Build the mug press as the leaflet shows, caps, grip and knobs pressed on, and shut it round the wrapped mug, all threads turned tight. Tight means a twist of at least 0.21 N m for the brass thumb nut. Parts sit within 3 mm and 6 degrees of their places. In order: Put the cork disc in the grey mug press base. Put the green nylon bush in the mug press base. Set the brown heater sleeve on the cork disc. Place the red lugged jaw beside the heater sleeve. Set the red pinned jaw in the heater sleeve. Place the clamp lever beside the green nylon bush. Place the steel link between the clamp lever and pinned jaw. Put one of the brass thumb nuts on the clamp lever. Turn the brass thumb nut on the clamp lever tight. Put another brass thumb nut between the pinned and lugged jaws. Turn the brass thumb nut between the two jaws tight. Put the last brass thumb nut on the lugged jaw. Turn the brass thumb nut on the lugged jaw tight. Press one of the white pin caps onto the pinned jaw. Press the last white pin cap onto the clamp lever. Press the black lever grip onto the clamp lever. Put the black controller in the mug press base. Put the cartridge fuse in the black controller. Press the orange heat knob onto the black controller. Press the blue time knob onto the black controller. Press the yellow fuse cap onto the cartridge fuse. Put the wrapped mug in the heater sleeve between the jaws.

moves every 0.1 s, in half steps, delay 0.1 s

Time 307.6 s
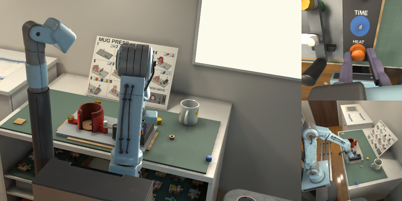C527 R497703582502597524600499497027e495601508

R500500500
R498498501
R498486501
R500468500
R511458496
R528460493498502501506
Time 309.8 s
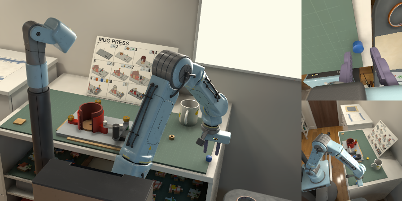C527 R566712564500600501596500472033e522610519

R497512499
R495524496502500499500
R497530495
R501528497
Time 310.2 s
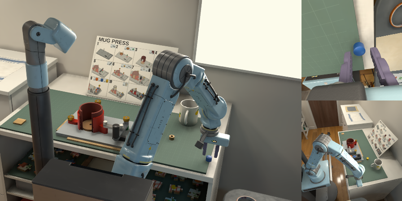C527 R565716563501600501596500472033e523611520

R502522499
R503512498
hold
R503500501
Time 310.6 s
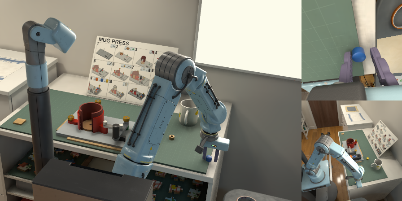C527 R565719563501600501596500472033e525612521

R501500502499500498467
R500500500
R499500498500500500500
hold
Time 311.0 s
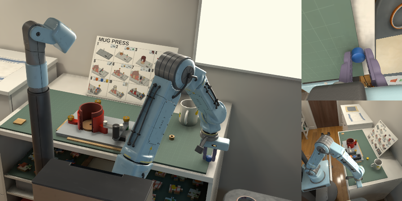C527 R566719563501600501596499472022e524612522

hold
hold
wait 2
R498484501
R490468506
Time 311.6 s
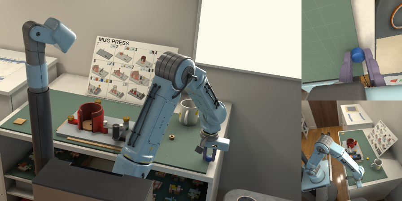C527 R566719563501600501596499472022e524612521

R461466520
R430472535
R407472543
R400470547
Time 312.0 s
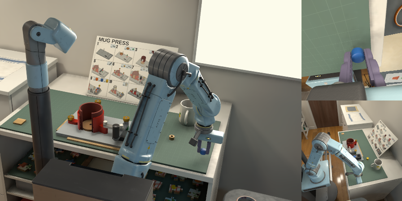C527 R555711568502600501596499472022e515608519

R395470550
R397470549
R397470549
R398470548
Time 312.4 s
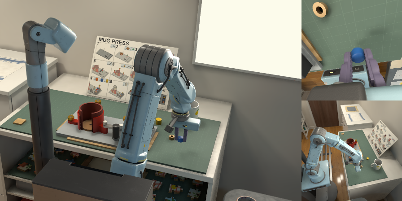C527 R535706577502600501596499472022e507606519

R397470549
R397470549
R408474545
R420480538
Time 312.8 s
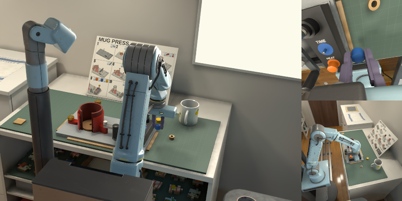C527 R511698589502600502596499472022e497605521

R447496525
R475510512
R493510504
hold
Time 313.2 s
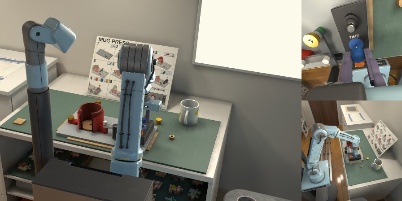C527 R501697593501600502596499472022e495606523

hold
hold
R500502500
R502506499498500501500
R502510499
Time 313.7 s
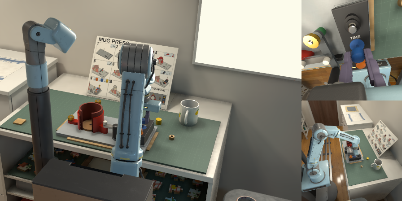C527 R501699593501600501596500472022e495606524

R500510500
R500510500
R500512500
R500512500
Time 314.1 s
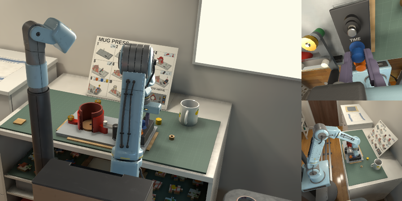C527 R501701593501600501596500472022e496607525

R500510500
R500510500
R500510500
R500510500
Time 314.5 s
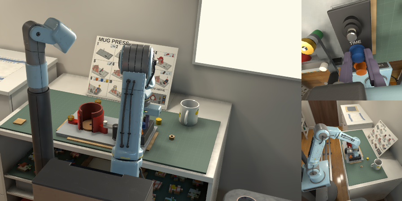C527 R501703593501600501596500472022e496607526

R500514500
R500518500
R501500502500500500500
R500498500
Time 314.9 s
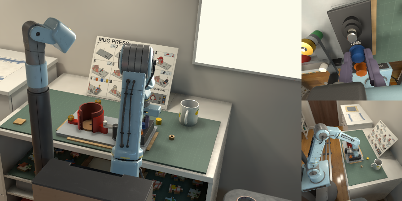C527 R501703593501600501596499472022e496607526

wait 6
R500496500
hold
hold
hold
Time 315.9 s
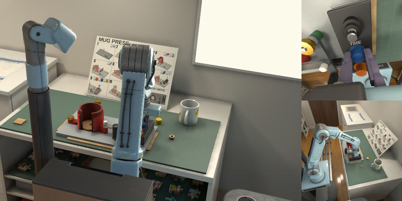C527 R501703593501600501596499472022e496607526

R500500500
hold
hold
hold
R500500500
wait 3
R500500500500500500510
R500500500500500500505
hold
hold
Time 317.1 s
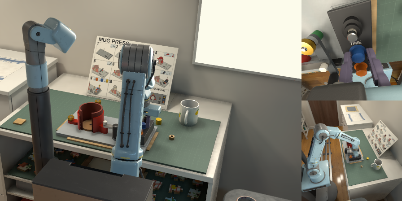C527 R501703593501600502596499472027e496607526

hold
R500498500
R498492501
R498478501
R498462501
R499442503
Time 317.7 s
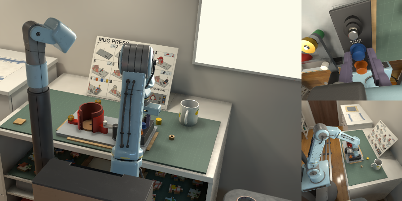C527 R501700593501600502596499472027e495606524

R504438511498502501509
R521460541498510501500
R538494575500516500500
R548520597500520500500
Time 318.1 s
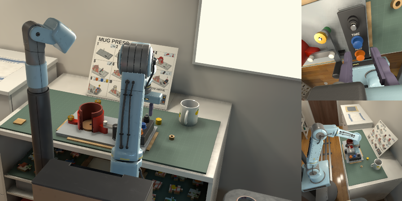C527 R502689597501600501595499469036e496606523

R551530602500522500500
R550538601500522500500
R545546592500520500500
R533554566500514500500
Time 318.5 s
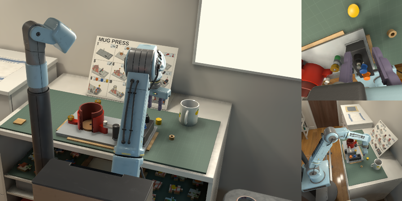C527 R514696621501600500588499453036e501622547

R520558539502508499500
R510552517
R503540505
R500522500
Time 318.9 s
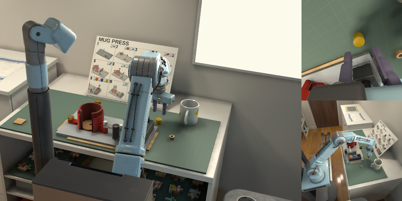C527 R518706628501600501586499448036e503628554

hold
R500500500
hold
R500502500
R503514501
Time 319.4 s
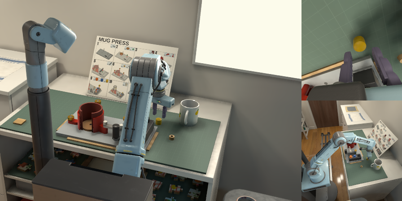C527 R518709629501600501586500448036e503629555

R503528501
R502534499501502502500
R502532499
R503522498500500500500
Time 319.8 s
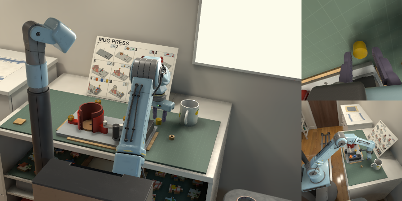C527 R518715629500600501585500448036e504631556

R503512498
hold
R502500499
R500500500500500500464
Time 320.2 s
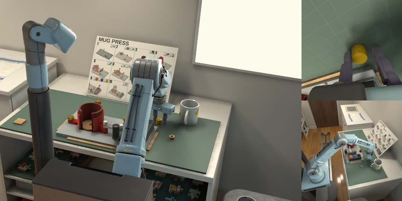C527 R519717628500600501585500448036e504631557

R500500500
hold
hold
hold
